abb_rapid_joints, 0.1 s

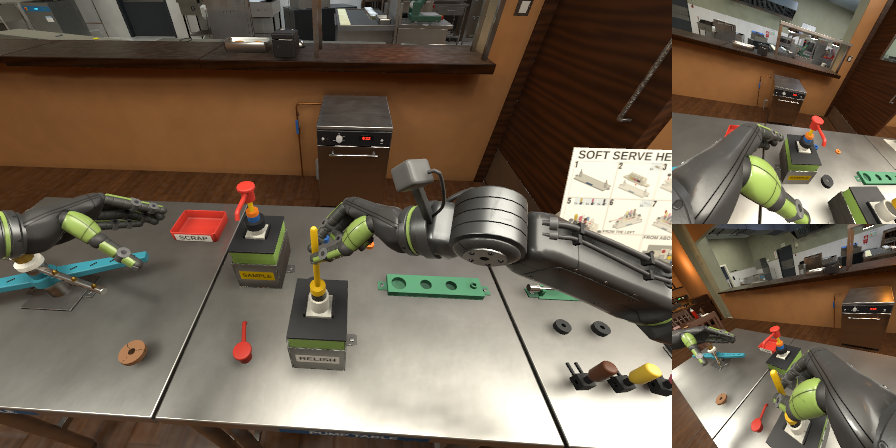R joints 73 32 -67 125 64 -54 88, 366 94 1129, -30 71 -64, 92 39 0, 0, tips 15 38 124, 16 58 126, 7 45 63, -10 43 56, -22 42 51. L joints 89 116 -87 125 118 -36 32, 363 374 1115, 25 -73 -64, -94 -33 0, 96, tips 15 12 123, 21 -106 124, 4 -106 125, -13 -107 122, -28 -104 102. Torso joints 461. Base. Head 11 43. Camera 103 18 1436, 72 13 -68, 18 -98 0
T_ROB_R: MoveAbsJ [73.1,32.0,-66.6,125.2,63.9,-54.3,87.9], vmax, fine, tool0;
T_ROB_R: g_MoveTo 0.0;
T_ROB_R: Set_thumb [15.5,38.2,124.2];
T_ROB_R: Set_index [16.0,58.3,125.5];
T_ROB_R: Set_middle [6.8,44.7,63.1];
T_ROB_R: Set_ring [-10.2,42.9,56.2];
T_ROB_R: Set_little [-22.2,41.9,51.1];
T_ROB_L: MoveAbsJ [89.2,116.0,-87.2,124.8,117.6,-36.3,32.4], vmax, fine, tool0;
T_ROB_L: g_MoveTo 96.0;
T_ROB_L: Set_thumb [15.0,12.0,123.1];
T_ROB_L: Set_index [21.1,-105.6,124.2];
T_ROB_L: Set_middle [4.0,-106.2,125.3];
T_ROB_L: Set_ring [-12.5,-106.9,121.5];
T_ROB_L: Set_little [-28.1,-104.4,102.2];
Set_torso [461.2];
Set_base [0.0,0.0,0.0];
Set_head [10.5,42.7];

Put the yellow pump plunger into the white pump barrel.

T_ROB_R: MoveAbsJ [72.5,32.1,-66.9,125.4,62.9,-54.2,88.3], vmax, fine, tool0;
T_ROB_R: Set_thumb [16.4,45.3,122.1];
T_ROB_R: Set_index [16.9,51.4,123.4];
T_ROB_R: Set_middle [6.8,44.7,64.7];
T_ROB_R: Set_ring [-10.2,42.9,57.2];
T_ROB_R: Set_little [-21.6,41.7,51.8];
T_ROB_L: MoveAbsJ [89.2,116.1,-87.3,124.7,117.7,-36.3,32.3], vmax, fine, tool0;
Set_base [0.0,-0.1,0.0];
